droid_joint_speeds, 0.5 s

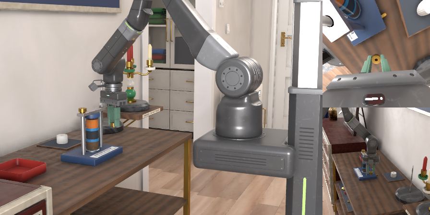R joints 6 51 84 0 44 -72, 590 -116 97, 0 0 -100, 92 -40 0, 25. Torso joints 438. Base. Camera -297 1435 476, 40 -90 -18, -91 -41 0

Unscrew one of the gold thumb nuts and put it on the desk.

[0.03, 0.27, -0.03, 0.00, -0.24, 1.21, 1.00, 0.000, 0.000, 0.000, 0.000]
